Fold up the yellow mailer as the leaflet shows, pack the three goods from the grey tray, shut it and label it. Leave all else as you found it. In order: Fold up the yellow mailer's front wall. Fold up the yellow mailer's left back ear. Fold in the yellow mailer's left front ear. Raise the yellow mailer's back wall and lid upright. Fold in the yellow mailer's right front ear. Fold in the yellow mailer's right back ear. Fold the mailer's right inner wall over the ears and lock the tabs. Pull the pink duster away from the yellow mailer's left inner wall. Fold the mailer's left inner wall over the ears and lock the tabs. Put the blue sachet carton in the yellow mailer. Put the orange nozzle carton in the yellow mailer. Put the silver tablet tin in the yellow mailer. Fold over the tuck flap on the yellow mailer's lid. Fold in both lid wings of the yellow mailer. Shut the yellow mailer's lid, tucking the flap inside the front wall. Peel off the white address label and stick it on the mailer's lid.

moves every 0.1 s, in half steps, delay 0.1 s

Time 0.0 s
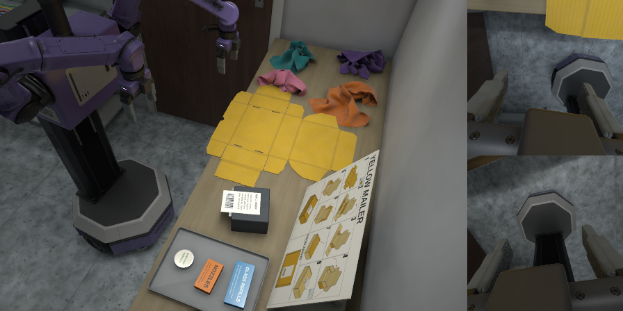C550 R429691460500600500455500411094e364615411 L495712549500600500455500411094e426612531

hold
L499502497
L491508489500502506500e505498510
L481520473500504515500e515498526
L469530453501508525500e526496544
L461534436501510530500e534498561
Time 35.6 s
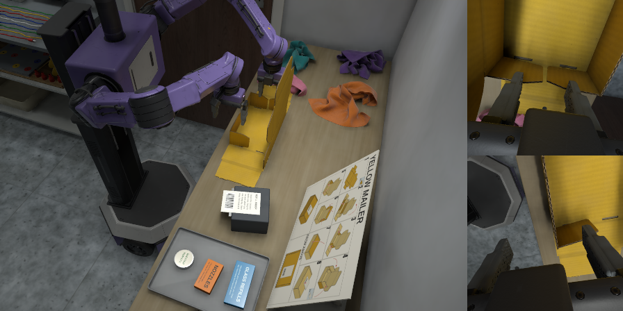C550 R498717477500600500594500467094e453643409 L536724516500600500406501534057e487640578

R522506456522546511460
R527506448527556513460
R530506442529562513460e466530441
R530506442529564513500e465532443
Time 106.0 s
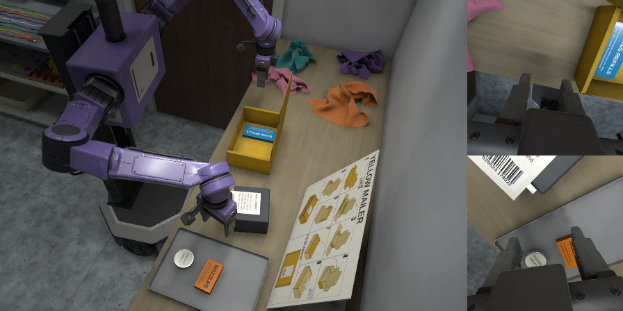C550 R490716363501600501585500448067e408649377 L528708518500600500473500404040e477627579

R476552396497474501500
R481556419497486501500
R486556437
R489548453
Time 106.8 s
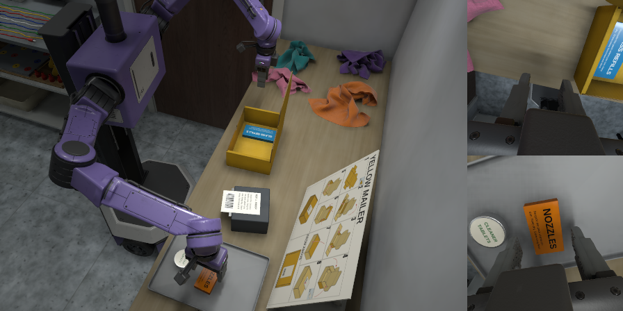C550 R486730344500600500591500459067e411656376 L528708518500600500473500404040e477627579

hold
R499514502500500500491
R501528503
R499540502500502500500
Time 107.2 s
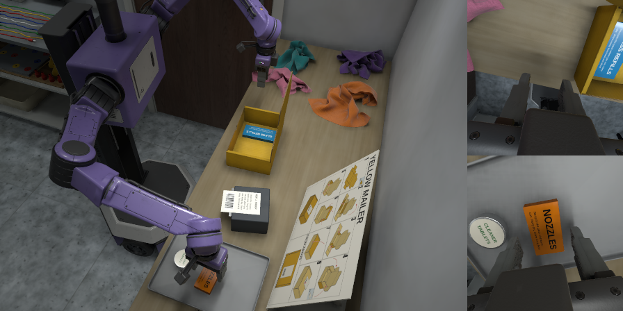C550 R486732344500600500591500459058e411656376 L528708518500600500473500404040e477627579

R502542501
R500538500
R500532500
hold
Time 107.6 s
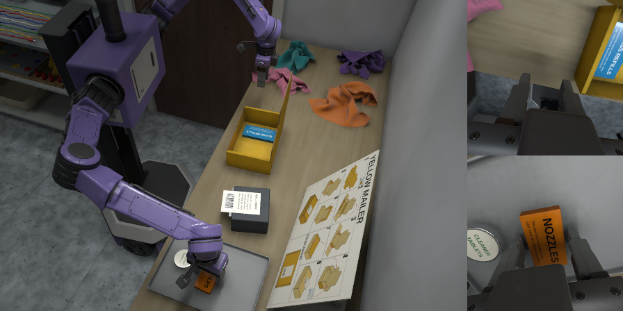C550 R486738344500600500591500458058e413658375 L528708518500600500473500404040e477627579

R499508502
hold
hold
R500500500
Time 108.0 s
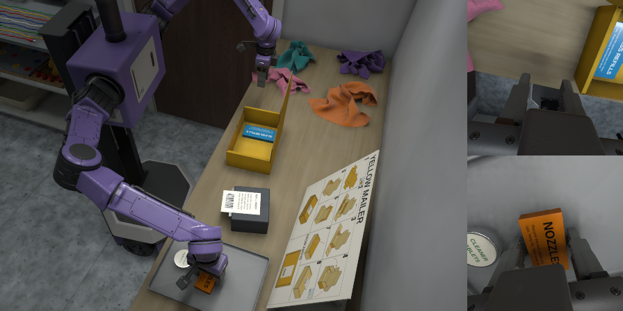C550 R486740344500600500591500458058e413658375 L528708518500600500473500404040e477627579

R500500500500500500497
hold
R500500500500500500497
hold
R500500500500500500497
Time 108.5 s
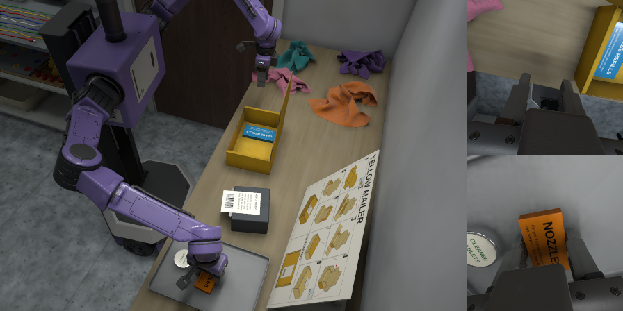C550 R486740344500600500591500458052e413658375 L528708518500600500473500404040e477627579

hold
R500498500500500500497
hold
R500498500500500500497
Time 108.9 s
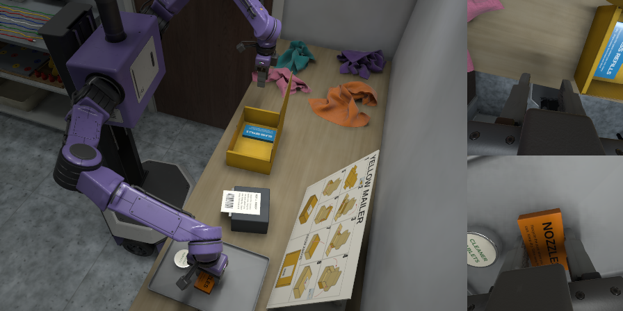C550 R486740344500600500591500458047e413658375 L528708518500600500473500404040e477627579

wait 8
R500492500
R500482500
R500454500e485494500
R499426502
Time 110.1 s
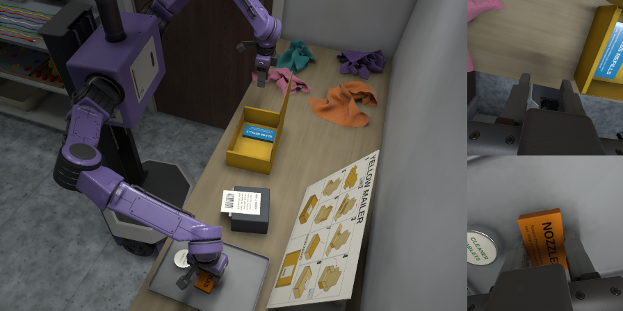C550 R486738344500600500591500458047e413658375 L528708518500600500473500404040e477627579

R501400509
R505390525500498500500
R514402563500496500500
R524424606500494500500
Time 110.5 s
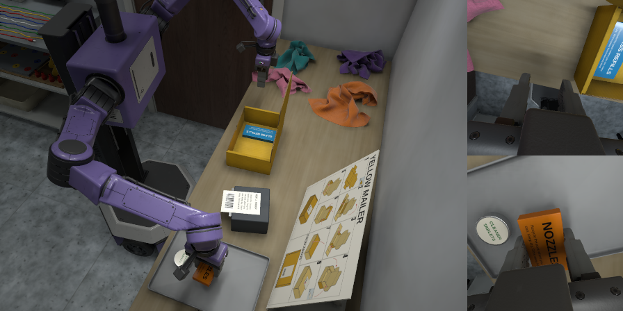C550 R487721346500600500591500458047e409652376 L528708518500600500473500404040e477627579

R531454644499494502500e498464512
R534474661499492502500
R536488668500492500500
R535494670502492501500
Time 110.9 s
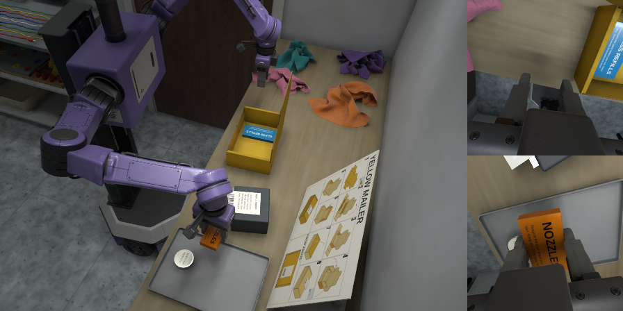C550 R492713370500600499593500462047e410645379 L528708518500600500473500404040e477627579

R537494673502492501500e550454534
R537494673502492501500e560456542
R539496673502492501500e569458548
R539500671502492501500e574458558
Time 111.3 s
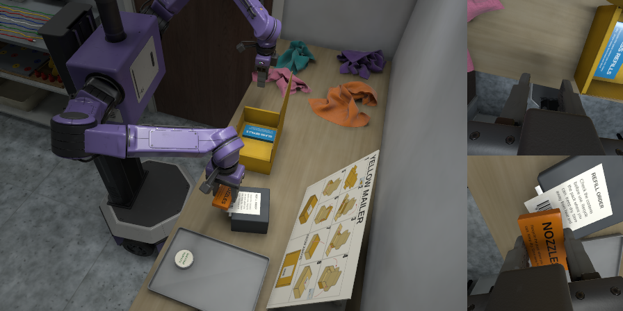C550 R497711396500600499594500466047e416639384 L528708518500600500473500404040e477627579

R540506663e579464562
R538510654503494499500
R537514643
R539516638503496499500
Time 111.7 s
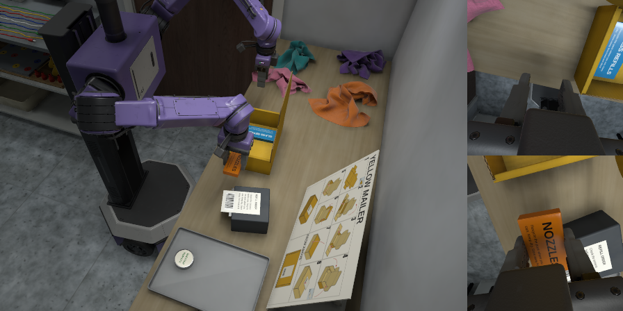C550 R505712427500600499595500470047e433631398 L529708518500600500473500404040e477627579

R540520634503496499500
R541522630e575506576
R535520616503496499500
R528518592
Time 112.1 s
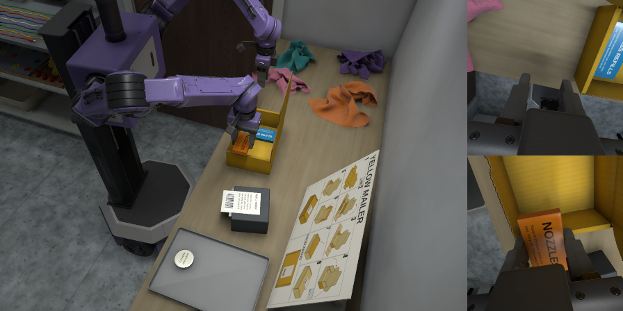C550 R511715448500600499596500472047e443630409 L528708518500600500473500404040e477627579

R518510558
R508506528
hold
hold
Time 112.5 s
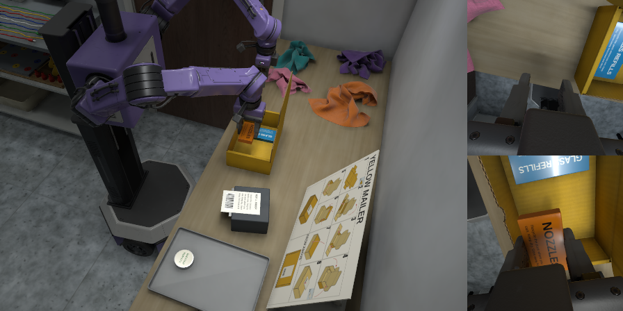C550 R514717460500600500596500473047e449631416 L529708518500600500473500404040e477627579

hold
R499514502
R497530501
R497554501
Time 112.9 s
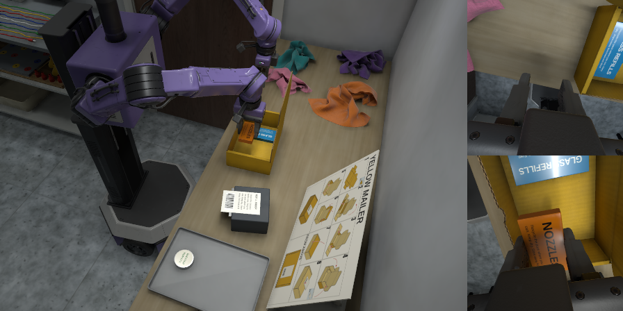C550 R514717460500600500596500473047e449631416 L528708518500600500473500404040e477627579

R498570499
R500582500
R500582500e527538502
R500568500
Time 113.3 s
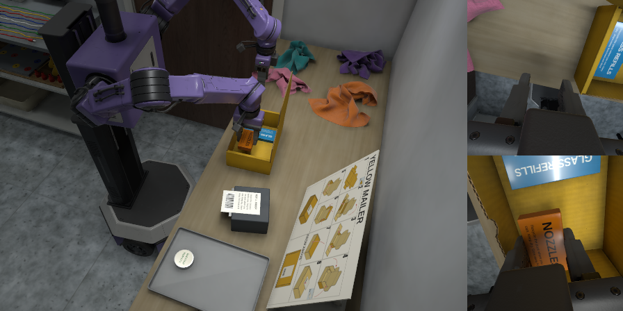C550 R514728460500600500596500473047e453635417 L528708518500600500473500404040e477627579

R500550500
R500530500
R500520500
hold
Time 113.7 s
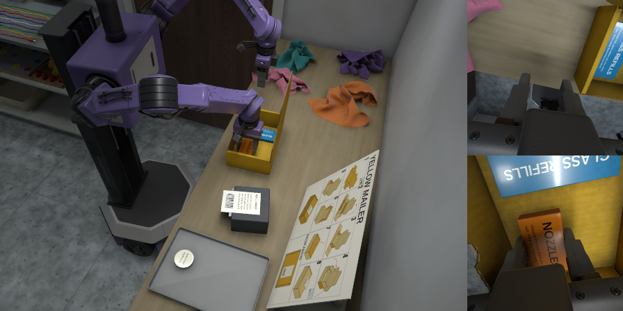C550 R514739460500600500596500473047e456640417 L529708518500600500473500404040e477627579

R500504500
hold
hold
R498500499500498500513
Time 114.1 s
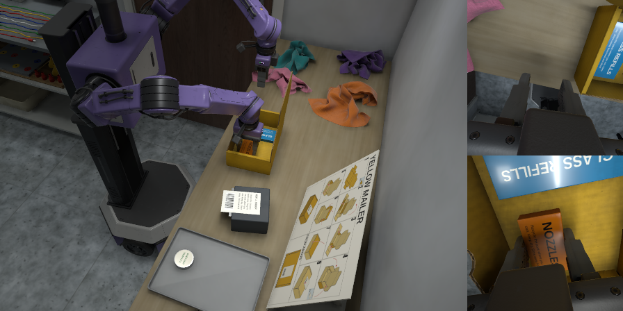C550 R514740460500600500596500473047e457641418 L528708518500600500473500404040e477627579

hold
R500500500
hold
R500496500
R500488500
R500468500
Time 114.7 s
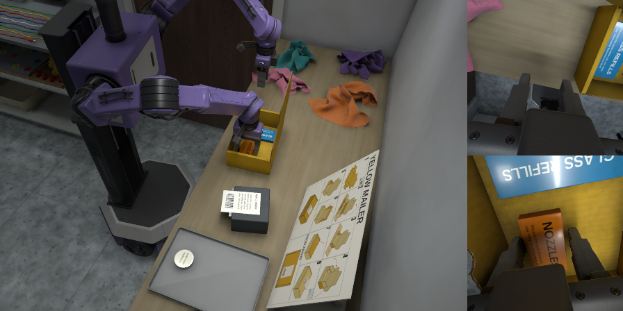C550 R514740460500600500597500474060e457641418 L528708518500600500473500404040e477627579

R500444500
R500414500500502500500
R499388497e465456491
R491386474500510500500e451454475
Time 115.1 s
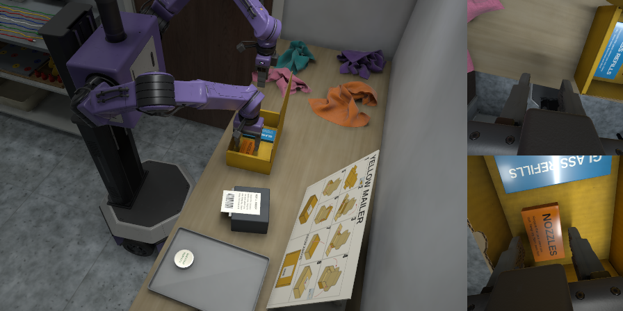C550 R514729460501600500596500473060e452635417 L529708518500600500473500404040e477627579

R478404430501524496500e432458450
R465436384504540495500e412464427
R453462354504552493500e399476414
R446480341506560494500e391490412
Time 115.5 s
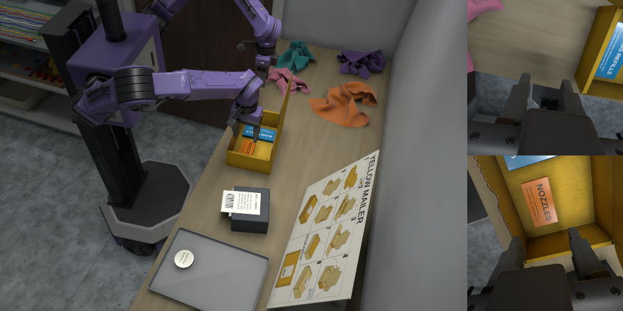C550 R511714451503600501593498462060e443629410 L529708518500600500473500404040e477627579

R441492337504564493500e386500417
R438500343505568491500
R435504350505572491500
R431510357505574491500
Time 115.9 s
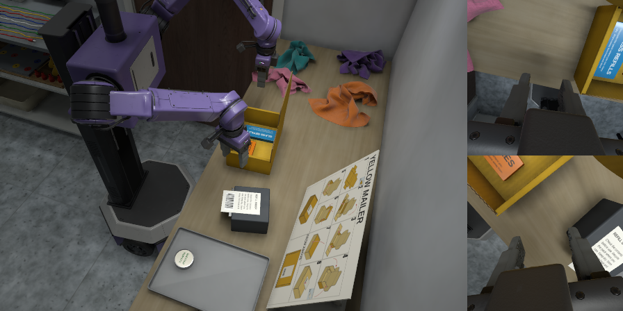C550 R502711423509600503572495431060e423628394 L528708518500600500473500404040e477627579

R432512362505574491500e390522458
R439514387504562493500e397566439
R455510417504548495500e414628419
R470508441501534496500e436652424
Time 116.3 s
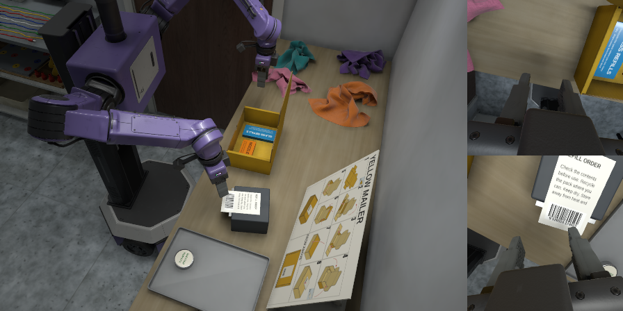C550 R491712399516599501537495407060e403633385 L528708518500600500473500404040e477627579

R478506449501526498500e454648444
R480506456499524497500e464626466
R479506460501524498500e471616479
R476506457501526498500
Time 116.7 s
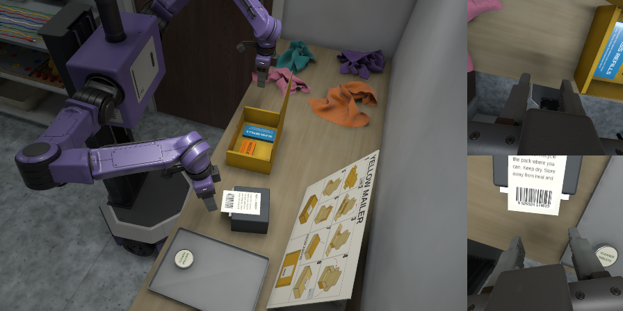C550 R486714389519598500517496402060e392664373 L529708518500600500473500404040e477627579

R465508431502538494500e471636499
R450514399502552492500e452642512
R439528381504558493500e441618522
R435538384504552495500e442572524
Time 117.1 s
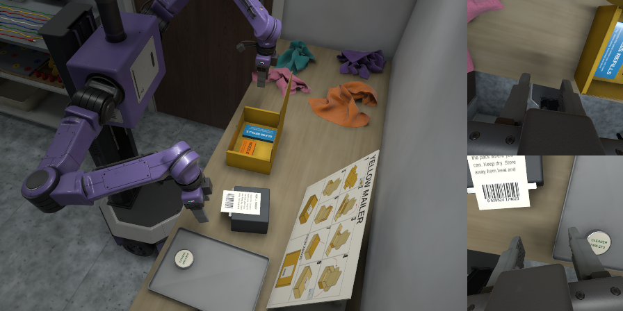C550 R479715376522597497494498400060e385687374 L529708518500600500473500404040e477627579

R447550406501534498500e454548521
R460556427498518499500
R471556445
R477548459
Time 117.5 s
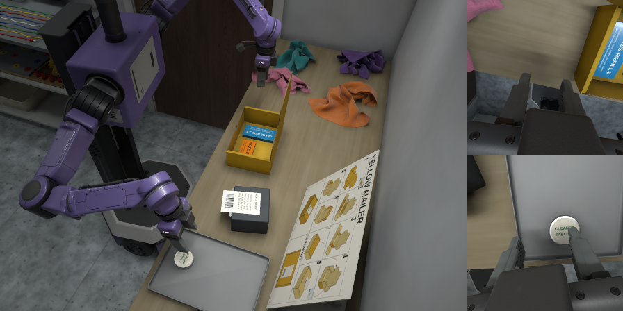C550 R471722361524597494475500403060e379693377 L528708518500600500473500404040e477627579

R485532474500502500500
hold
hold
hold
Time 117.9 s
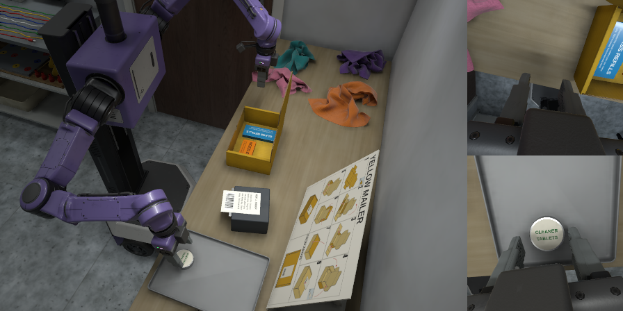C550 R468729355524597494473500404060e377698379 L528708518500600500473500404040e477627579

R502508501500500500506
R502518501
R502530501
R500534500
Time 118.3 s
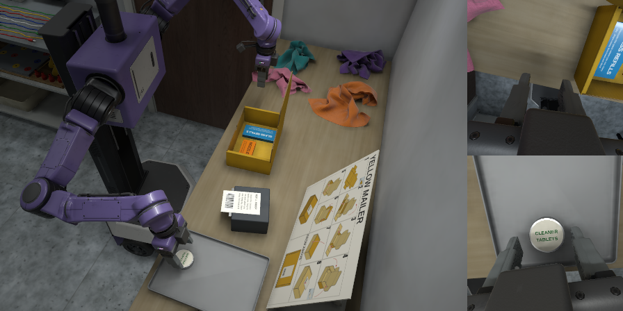C550 R468730356524597494473500404066e377698379 L528708518500600500473500404040e477627579

R500534500
R500532500
R500528500e500514506
R500522500
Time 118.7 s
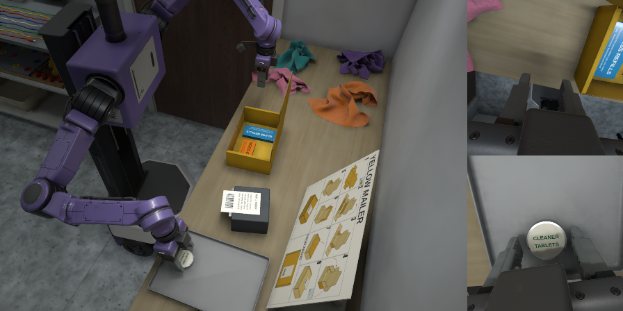C550 R469737356523597494473500404066e376700380 L528708518500600500473500404040e477627579

hold
hold
R500500500
hold
